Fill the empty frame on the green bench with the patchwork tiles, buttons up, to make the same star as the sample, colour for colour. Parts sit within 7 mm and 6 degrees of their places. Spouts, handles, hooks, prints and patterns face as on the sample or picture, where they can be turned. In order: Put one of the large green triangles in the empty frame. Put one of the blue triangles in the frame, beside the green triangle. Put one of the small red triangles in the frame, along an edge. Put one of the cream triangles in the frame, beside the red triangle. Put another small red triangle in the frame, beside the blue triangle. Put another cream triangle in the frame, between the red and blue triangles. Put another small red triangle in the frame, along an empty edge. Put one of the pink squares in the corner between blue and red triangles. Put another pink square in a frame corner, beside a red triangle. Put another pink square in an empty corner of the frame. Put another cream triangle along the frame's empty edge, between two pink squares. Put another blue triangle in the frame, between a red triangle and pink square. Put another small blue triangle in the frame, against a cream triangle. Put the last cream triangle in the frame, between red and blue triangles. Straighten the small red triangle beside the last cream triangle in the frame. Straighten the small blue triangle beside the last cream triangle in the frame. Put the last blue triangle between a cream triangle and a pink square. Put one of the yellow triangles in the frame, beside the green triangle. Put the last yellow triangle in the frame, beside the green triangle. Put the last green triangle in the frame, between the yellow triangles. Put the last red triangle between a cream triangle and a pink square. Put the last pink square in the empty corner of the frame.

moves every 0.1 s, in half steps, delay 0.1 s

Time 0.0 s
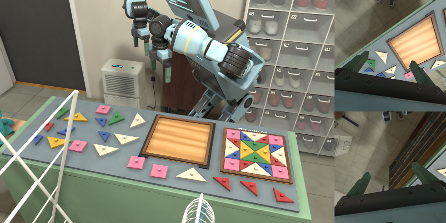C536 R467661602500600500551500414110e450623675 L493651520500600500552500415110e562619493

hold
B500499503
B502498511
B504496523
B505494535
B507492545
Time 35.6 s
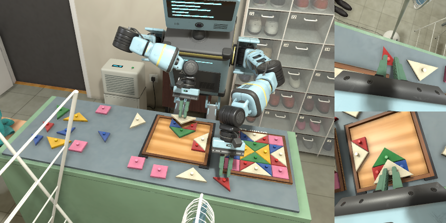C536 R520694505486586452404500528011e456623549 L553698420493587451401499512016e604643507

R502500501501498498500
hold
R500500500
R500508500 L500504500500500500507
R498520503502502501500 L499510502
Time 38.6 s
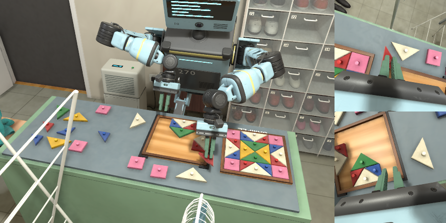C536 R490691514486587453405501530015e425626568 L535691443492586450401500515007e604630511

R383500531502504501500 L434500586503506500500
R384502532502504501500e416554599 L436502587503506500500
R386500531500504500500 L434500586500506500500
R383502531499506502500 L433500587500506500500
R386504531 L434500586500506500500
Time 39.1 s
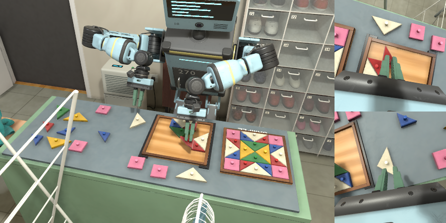C536 R460691522485587453406501534015e404640596 L518691466490586451402500520007e595625514

R386512531502504501500 L434504586502506501500e448482518
R386520531502504501500 L435510584502506501500
R394526529500504500500 L440514578
R406526526500504500500 L448512568500504500500
R433522519 L462510549
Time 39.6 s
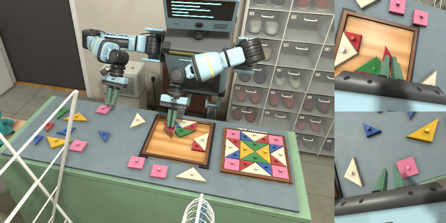C536 R430696530483587454407501537015e398655622 L501693488487587452403499525007e581622519

R460514509 L477506530500502500500
R482508504 L490504513
hold
hold
L500500500
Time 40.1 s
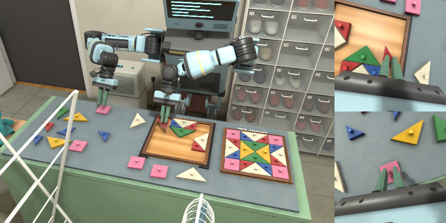C536 R422699532482587454407501537015e399658627 L497694494486586452403499526007e578622520

R503500500500500500508 L500502500
R501506498 L502512501500494500500
R502514497 L503524502500486500500
R502520497 L503528502
R501520498 L503528500
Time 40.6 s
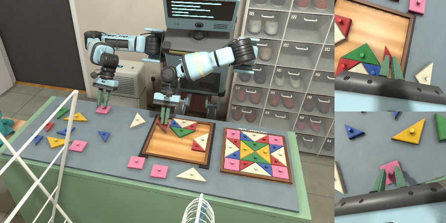C536 R423701532482587454407501537023e399658626 L497698494489586451402499520007e575624520

R500514500 L500522500
R500510500 L500516500
L500508500
hold
hold
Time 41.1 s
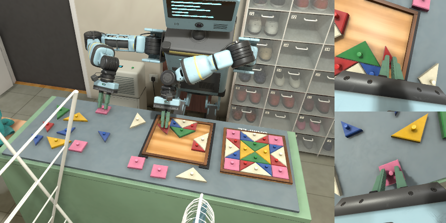C536 R423703532482587454407501537023e399658626 L497702494489586451402499520007e575625519

R500500500500500503486 L500502500500500500509
hold
R500500500500500500500
hold
L500498500
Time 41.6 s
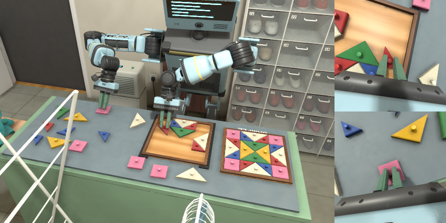C536 R423703532482587454407500537011e399658626 L497702494489586451402499520016e575625519

R500496500500500500497 L500496500
R500486500 L500488500
R500472500 L500476500
R504462498 L499464494e504480508
R514456495 L499460489498500499500
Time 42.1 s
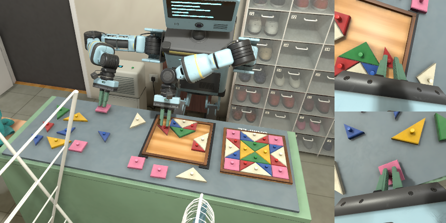C536 R423698532482587454407500537011e399657626 L497697494489586451402499520016e576623520

R533460490 L498464473497502500500
R559468480 L497472452494506501500
R586480470 L497482429492508501500
R605492465e515450398 L494492412488510503500
R615498462e525448386 L492498405488512503500
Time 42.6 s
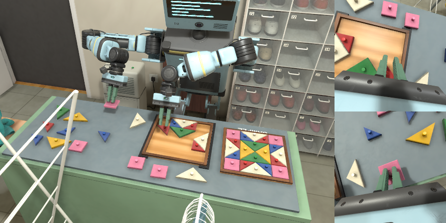C536 R441691526481587454407500537011e400648608 L496691479486583446403500525016e578624519

R618500462e537452380 L492500405488512503500
R619502463e551454378 L493502404488510506500
R616502464e559460384 L493504404488512506500
R616502464e572466387 L493506404486512505500
R619508463e583474389 L492514405486512505500
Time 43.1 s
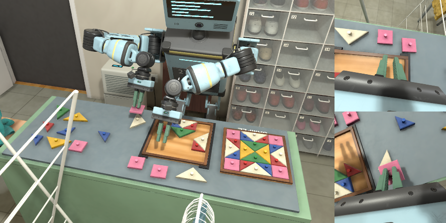C536 R472691516481587454407499538011e414636576 L494691454477576440407500536016e577634515

R612510465e584480403 L491522410488510506500
R603512468e581490418 L492528415489510504500
R582510475e566494440 L493524434492508504500
R556508483 L494518455495506504500
R529504492 L496510476496504502500
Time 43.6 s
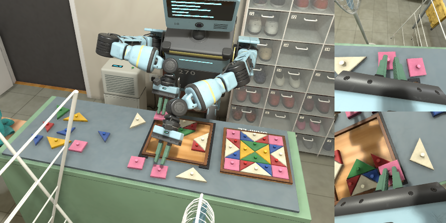C536 R496694508481587455407499538011e434633556 L492697434470571436410500543016e572647513

R510502497
hold
hold
hold
R499514502500500497500 L502508501499500502507
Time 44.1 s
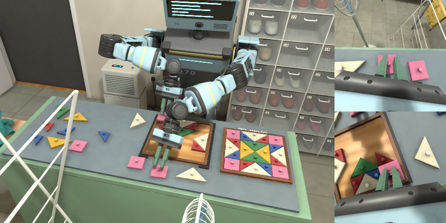C536 R498694508481587454407500538011e435634555 L492698433469570436410500543016e571648513

R499526502 L502518501
R497532500 L502522501502500501500
R500530500 L500520500
R500524500 L500512500
R500516500 L500510500
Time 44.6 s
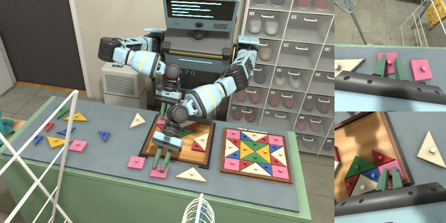C536 R497701508482587454407501538011e435638554 L492702433468570436410499543023e572650513

hold
hold
hold
R500502500500500500505 L500500500500500500486
hold
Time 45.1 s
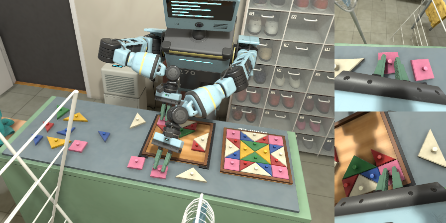C536 R497702508482587454407501538016e435638554 L492703433468570436410499544022e572651513

hold
hold
L500498500
R500496500 L500496500
R500488500 L500488500
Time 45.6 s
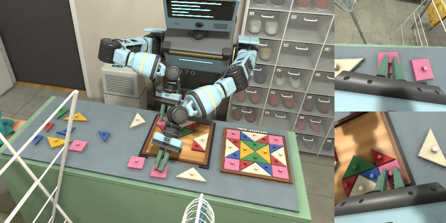C536 R497702508482587454407501538016e435638554 L492702433468570436410499544012e572651513

R500476500 L500474500
R498466496 L503460502
R494460488e500476510 L508454503
R486464466 L520458510
R474472439 L535468520500502500500
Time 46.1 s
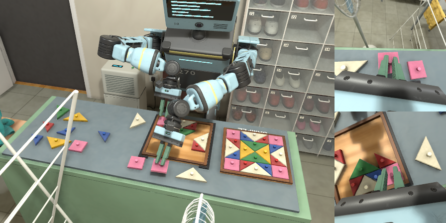C536 R496694505482587454407501538016e434634556 L494693434468570436410499544012e576644512

R463482414 L552480527
R455492395e507512490 L563492533500502500500e579448495
R451500384500500503500e515514484 L569500538500504500500
R449504383e525522474 L571502539
R449510383e529526472 L571506539503504500500
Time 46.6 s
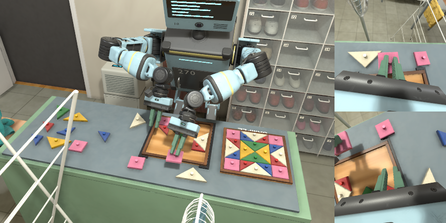C536 R484692477482587455407500538016e437638553 L511690443466569436411499546012e596632511

R449516380 L572510538
R451524387 L568512537501504498500
R455528395 L562512535e576508503
R465526418 L548514527500502500500e563518500
R477520444 L533510516e540514501
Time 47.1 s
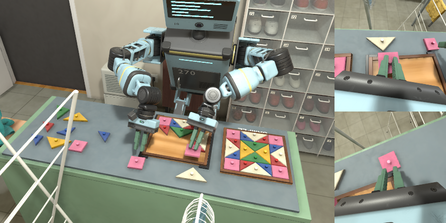C536 R472697449482588455407500538016e449647543 L528693452465569437412499548012e616631512

R489512469499500502500 L518506509
R495504486
hold
hold
hold
R503508500498502499507 L500512497501502498500
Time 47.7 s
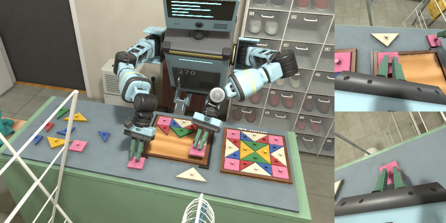C536 R470699445482587455407500538016e453649542 L530694453465570437412499548012e619632512

R504516498 L501526496
R504522498 L502532497
R501518498 L501528498
R500512500 L500522500
R499508502 L500516500
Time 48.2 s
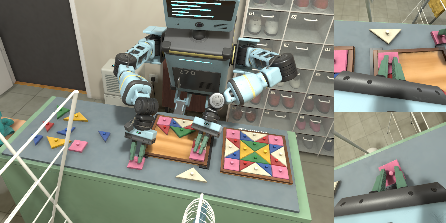C536 R471703445482587454408501538023e453652541 L530701453465570438413500549012e619636511

R500506500
L500502500
hold
hold
R500500500500500500486 L500500500500500500504
hold
